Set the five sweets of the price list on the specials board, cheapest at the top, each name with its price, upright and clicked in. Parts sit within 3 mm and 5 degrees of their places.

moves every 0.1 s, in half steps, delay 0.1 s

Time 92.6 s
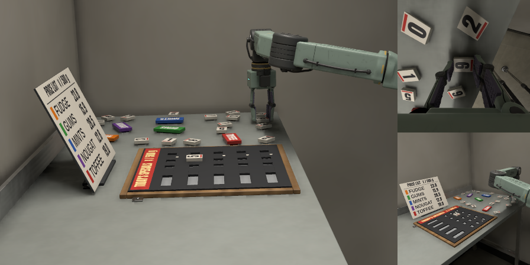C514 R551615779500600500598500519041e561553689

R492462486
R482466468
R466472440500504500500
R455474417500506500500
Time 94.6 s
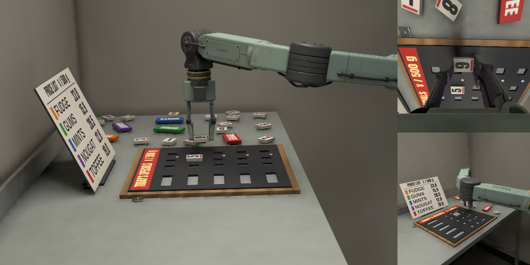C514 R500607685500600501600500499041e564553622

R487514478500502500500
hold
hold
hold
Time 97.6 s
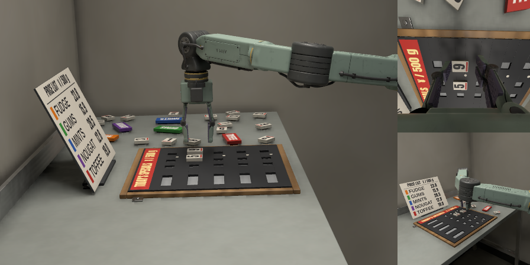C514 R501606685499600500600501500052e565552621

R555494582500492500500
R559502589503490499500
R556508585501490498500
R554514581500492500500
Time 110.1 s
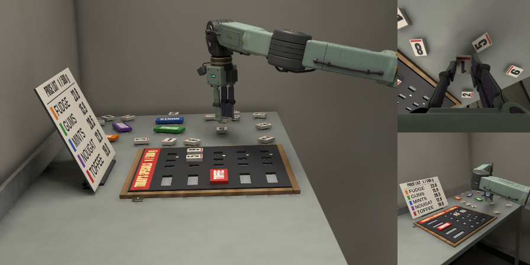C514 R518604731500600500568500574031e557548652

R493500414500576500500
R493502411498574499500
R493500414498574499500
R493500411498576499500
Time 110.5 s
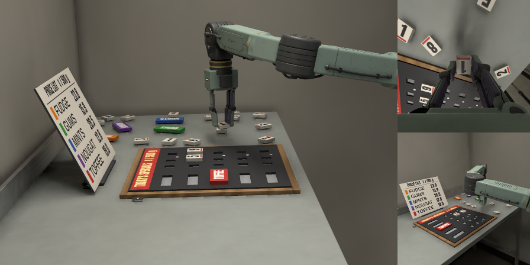C514 R517604712500600500596500527031e560549635

R493500411498576499500
R494500410498578499500
R494500413500576500500
R494500413500576500500
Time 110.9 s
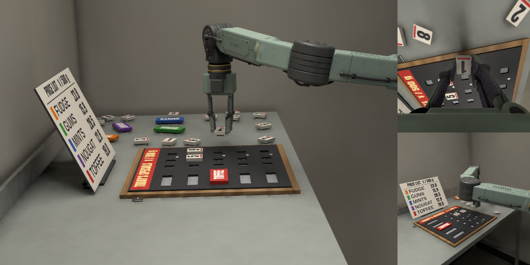C514 R515604693500600500596500471031e565551620

R493500411498576499500
R493504414498576499500
R493506411498578499500
R493508411500576500500
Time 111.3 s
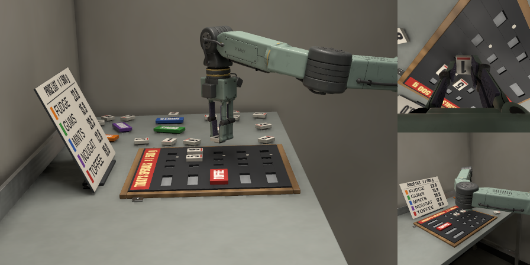C514 R514604674500600500565500424031e572554608

R494510413500574500500
R494514417498572499500
R495518427497564501500
R496522444500550500500
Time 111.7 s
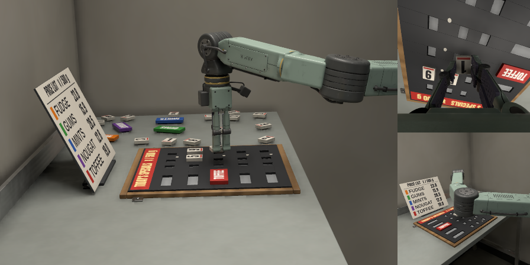C514 R513606656500600500518500402031e579558598

R498520464500532500500
R499512483500516500500
hold
hold
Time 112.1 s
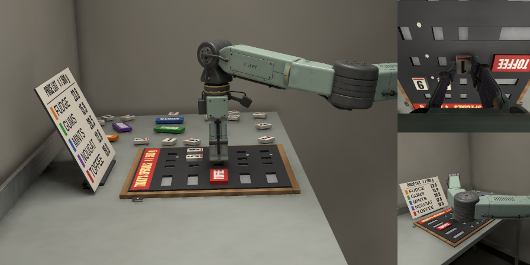C514 R512610649500600501497501400031e583560594

hold
R499504502498498499500
R499510502
R499514502500498500500
R499518502
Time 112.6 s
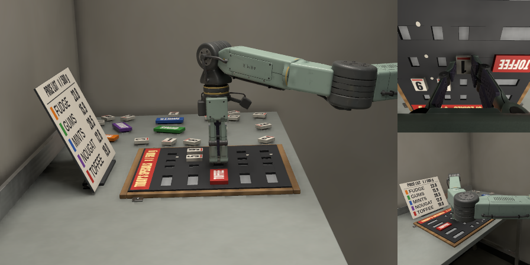C514 R512611650500600500498500400031e582561594

R500528500
R500536500
R500540500
hold
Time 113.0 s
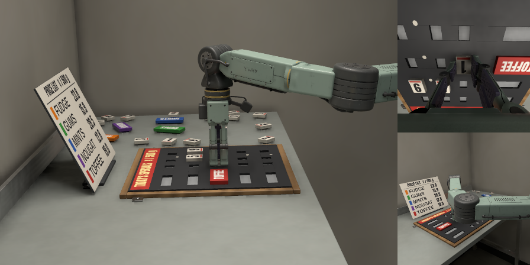C514 R512613650499600500499500400031e583562594

R499520502e501516498
R499500502
R499496502500500500500
hold
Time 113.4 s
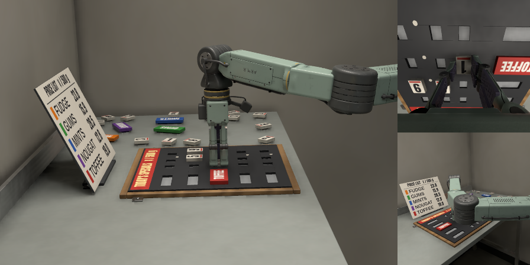C514 R512613650500600500499500400031e583563594

hold
R499496502500500500510
R499498502500500500508
hold
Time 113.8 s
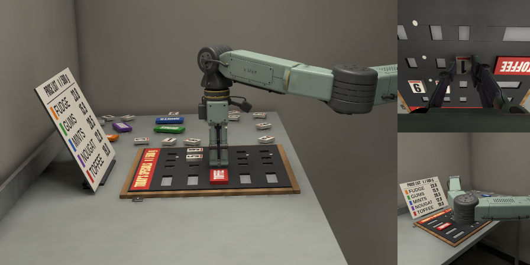C514 R512613650500600500499500400033e583563594

R500496500
R501486498
R502476501
R505472515500498500500
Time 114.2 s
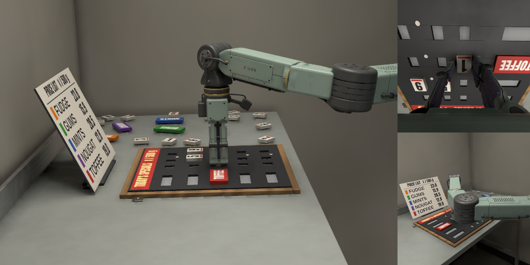C514 R512611650500600500499500400039e583562594

R512476535500494500503
R522480565500490500500
R532480590500486500500
R539484610500484500500
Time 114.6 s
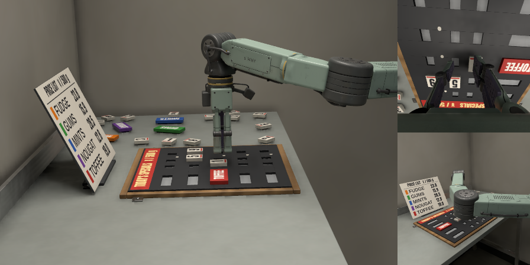C514 R515606660500600500504500400042e581559596

R543490619500484500500
R543494622500482500500
R545498623501482498500
R543500622501482498500
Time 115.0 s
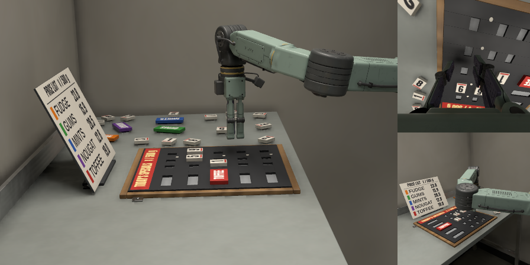C514 R524604685499600499517500401042e572555607

R543500619500482500500
R543500619502482501500
R545500623503482499500
R543502619503482499500
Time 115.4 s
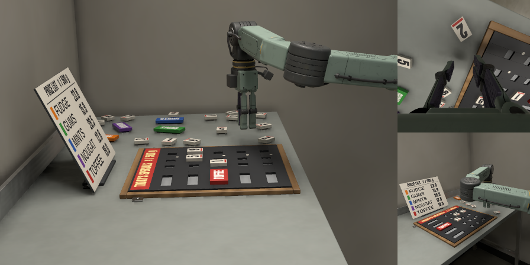C514 R534604711500600500530500405042e563553624

R543504619502482501500
R543508619500482500500
R543512619500482500500
R541514614502482501500
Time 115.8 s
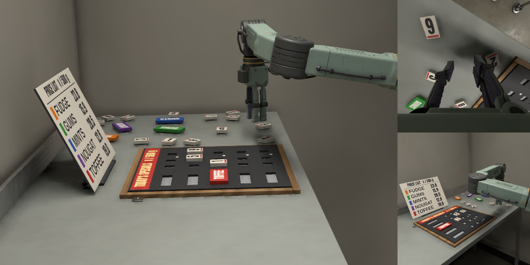C514 R543605736500600499543499410042e558551645

R535516601502486501500
R526520577502490501500
R516520547502492501500
R508512521
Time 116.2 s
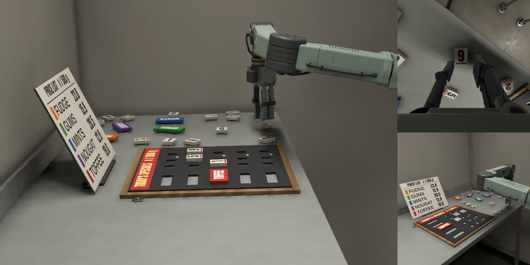C514 R550609756500600499551499414042e556551665

R503504507
hold
hold
hold
hold
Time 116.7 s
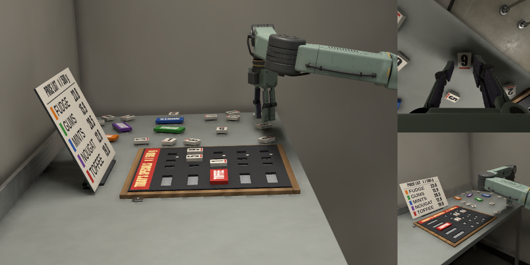C514 R550610757500600500552500415042e557552667

R499512497500502500500
R499524497e497520498
R501526498
R501520498501500498481
R500512500
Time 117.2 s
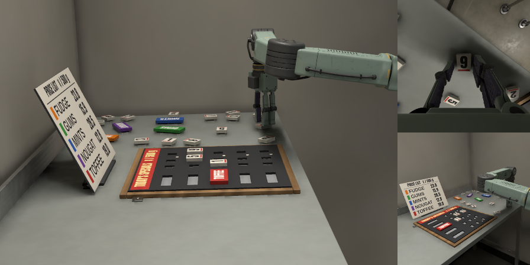C514 R551614757500600500552500414042e556555667

R500506500500500500500
hold
R500500500
hold
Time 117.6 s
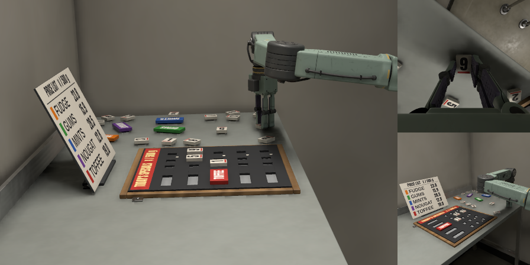C514 R551615757500600500552500414032e556556666

hold
hold
hold
R500486500
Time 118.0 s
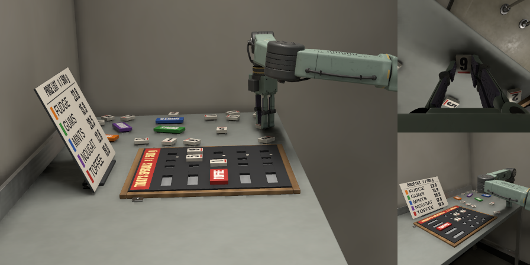C514 R551615757500600500552500414031e556556666

R499470497
R494464487500490500500
R489466472500478500500
R479470450500460500500
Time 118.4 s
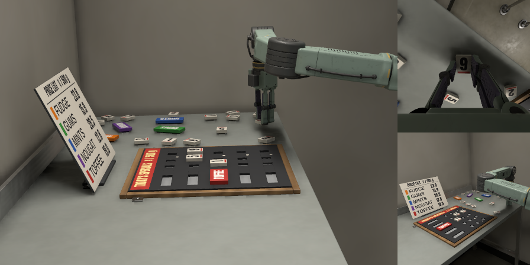C514 R550610756500600500554500416031e556553666

R471474429500446500500
R466480417500436500500
R464486408498428499500
R462492407498426499500
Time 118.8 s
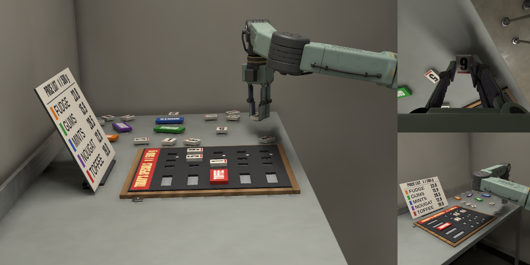C514 R544605742499600501581501441031e557549652

R462496405500424500500
R462500405500426500500
R462500405500426500500
R461500406498424499500
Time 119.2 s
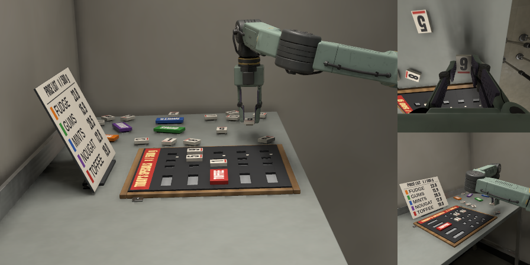C514 R536604722499600501600501492031e561547634

R459500405498424499500
R459500405500426500500
R460500404500426500500
R462502407500426500500
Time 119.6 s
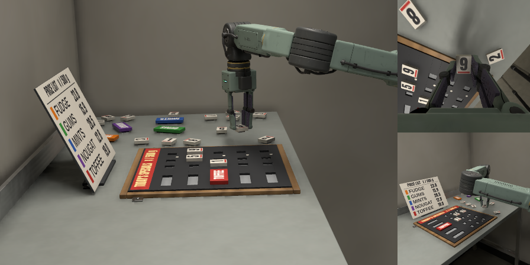C514 R528604701500600500588500547031e567544620

R462504405500426500500
R462508405500426500500
R462512407500426500500
R464516413497430501500
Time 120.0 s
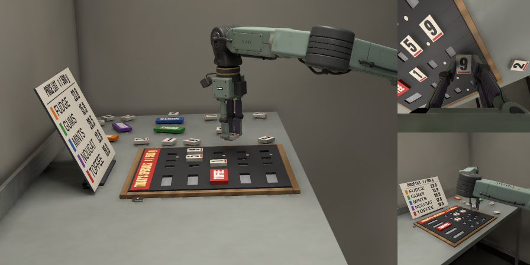C514 R520604681500600501551499586031e574543608

R468518422497438501500
R475520441500454500500
R483518462500470500500
R492512481499486502500
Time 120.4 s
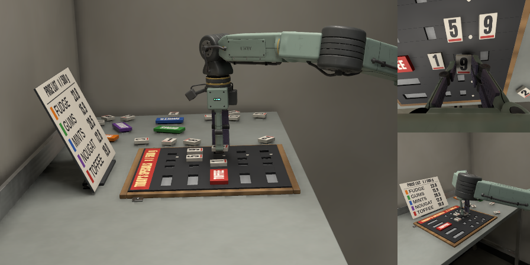C514 R513608665500600501509499600031e579543603

R499504495499496502500
hold
hold
R501504503
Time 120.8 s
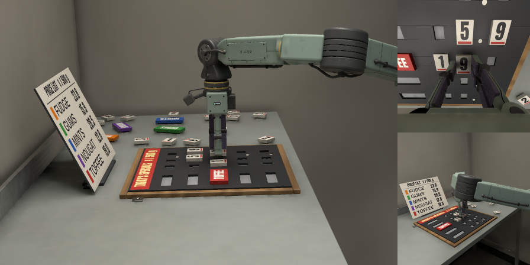C514 R512610662500600500502500600031e580544602

R501510505
R501514503
R500518500
R500526500
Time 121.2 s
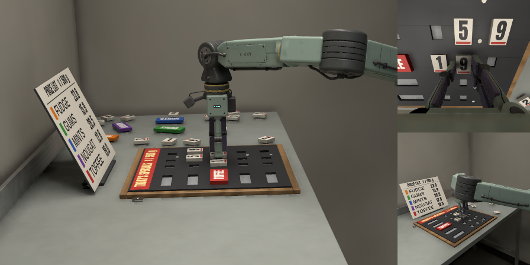C514 R512612663500600500502500600031e579545602

R500534500
R500540500
hold
R500520500
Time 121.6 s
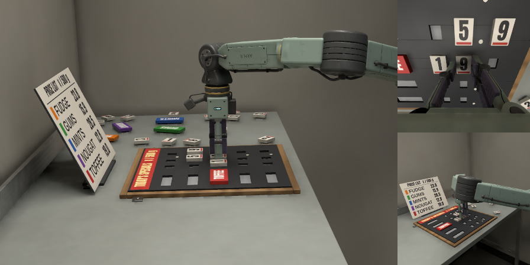C514 R512613663499600500502500600031e579545602

R500500500
R502496501
hold
hold
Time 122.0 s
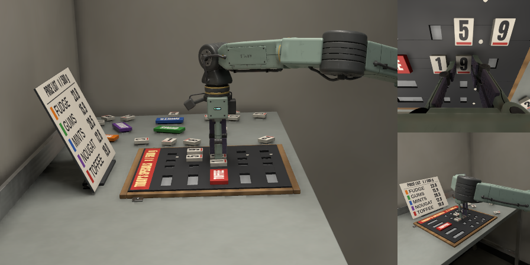C514 R512613663499600500502500600031e579545601

R499496502501500498510
R499498502501500498508
R500498500
R500498500
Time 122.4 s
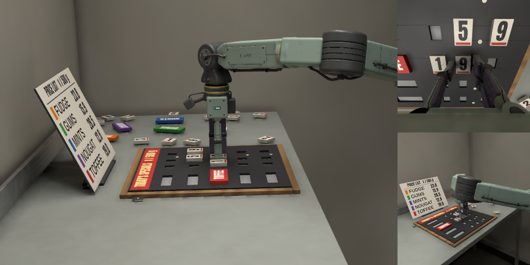C514 R512613663500600500502500600039e579545602

R500486500
R502476504
R507474516500502500500
R512476535500502500503e492492514
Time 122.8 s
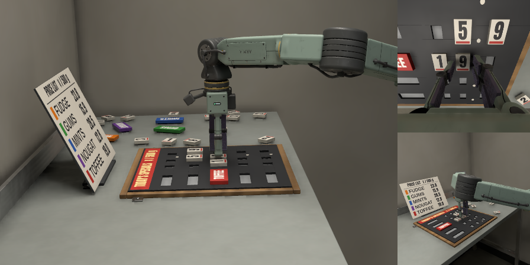C514 R513609663500600500502500600039e579544602

R519478565500504500500e481492528
R524482592498506499500e471488544
R530486609500508500500e464488556
R534490618500508500500e462490563
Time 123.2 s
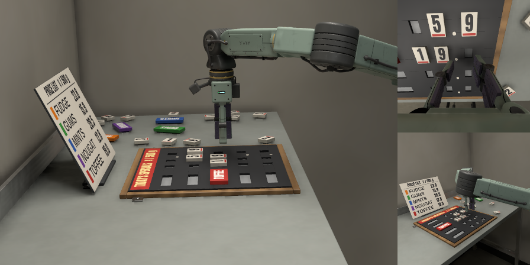C514 R517605679500600500506500600042e576541608

R538494623500508500500
R536498622500508500500
R536500622500508500500
R535500624502508501500
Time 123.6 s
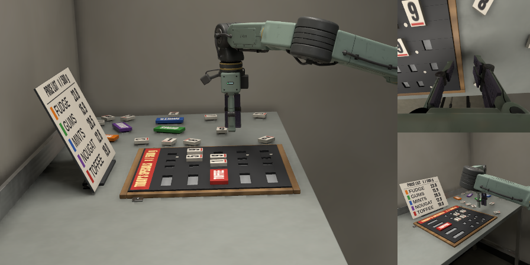C514 R525604705500600499512501599042e567539623

R534500621502508501500
R536500622503508499500
R535500619501508498500
R536500622500508500500
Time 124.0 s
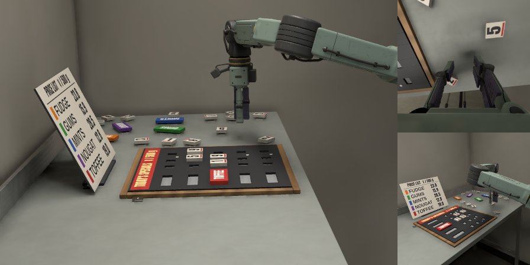C514 R532604731500600500517500598042e561539643

R536500622502508501500
R534500621502508501500
R535502624502508501500
R534504621502508501500
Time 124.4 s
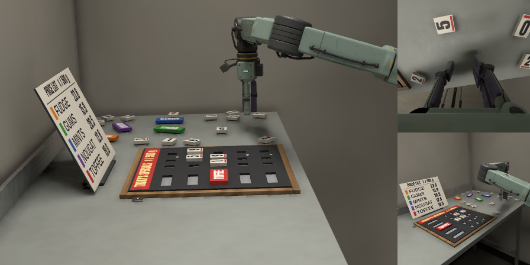C514 R540604758500600500523500597042e559541667

R535506619502508501500
R534510618502508501500
R532516613502508501500
R530518602502506501500
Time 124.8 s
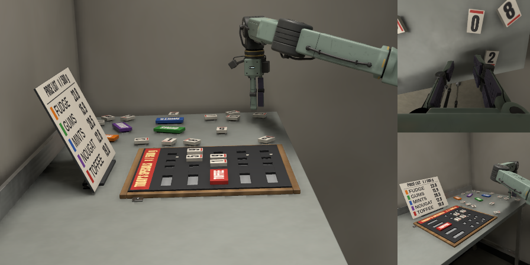C514 R547605783501600500529500596042e564545692

R520520575502504501500
R512520549502504501500
R503514523
R500506507
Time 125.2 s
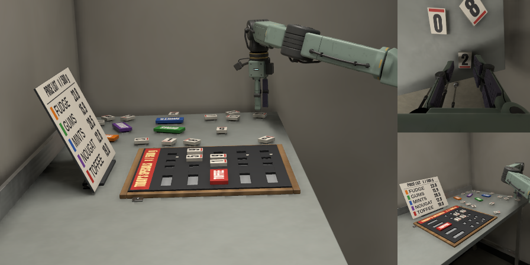C514 R552609798500600500532500595042e572550709

hold
hold
R498510499
R498522499500502500500
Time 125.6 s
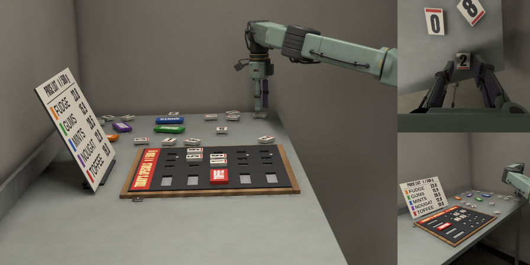C514 R551610798500600500532500595042e573550710

R498526499
R500522500500500500481
R500514500
hold
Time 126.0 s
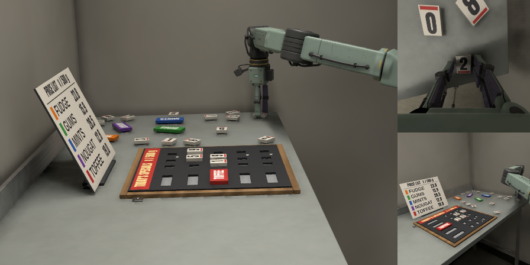C514 R551615798500600500533500594042e572552710

hold
hold
hold
hold
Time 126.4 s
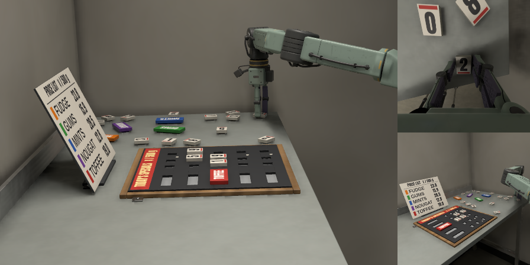C514 R551615798500600500533500595036e572553710

hold
hold
R500486500
R499470497
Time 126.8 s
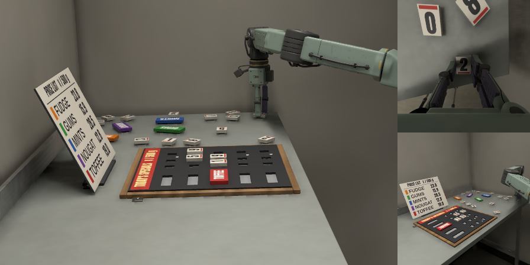C514 R551615798500600500533500594031e572553710

R499464483
R494466464500498500500
R488470434500496500500
R485476409498494499500
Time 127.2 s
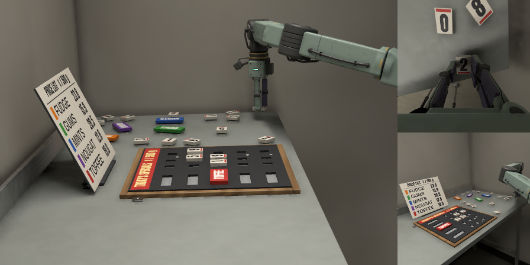C514 R550608793500600501532500595031e570549706

R481480388498494499500
R479486380498492499500
R480492378499492497500
R481496376499492497500
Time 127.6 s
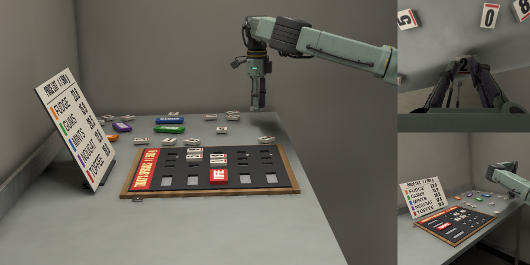C514 R547604769499600501527500596031e562542683

R479498373498492499500
R479500375498492499500
R479502375498492499500
R478500374498494499500e514498384
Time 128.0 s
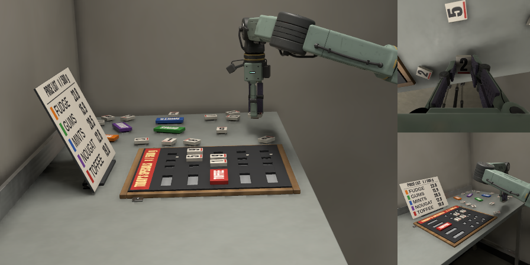C514 R543604743499600501521500598031e560539657

R478500374498494499500
R479500375499492497500
R480500378498492499500
R479502375498492499500
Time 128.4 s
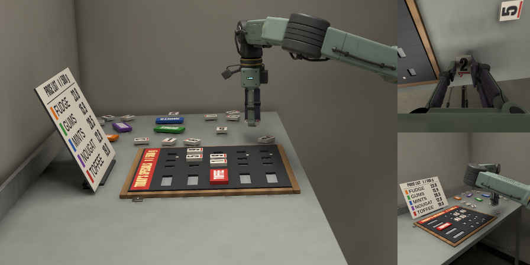C514 R538604717500600501516499599031e564538633

R479502373498492499500
R480500378500492500500
R479502375500492500500
R479504380498494499500
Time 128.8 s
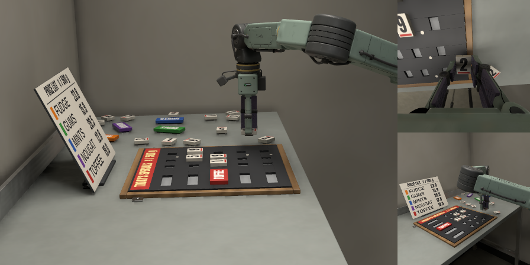C514 R534604690499600501510499599031e574538612

R479508380498494499500
R481512381498492499500
R481514384500492500500
R482518398500494500500e545520452
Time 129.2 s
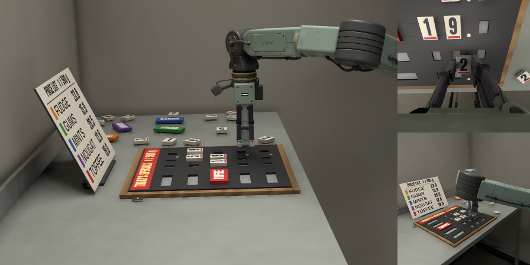C514 R530606664500600500505499600031e587540596

R487520425497496501500e529522468
R490520450497496501500e519514481
R497512477
R500504493
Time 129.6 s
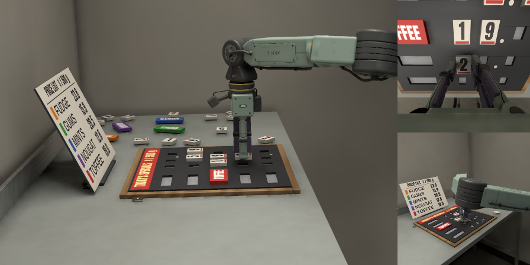C514 R527610649500600500502500600031e594544589

hold
hold
hold
R499504502
R499510502500502500500
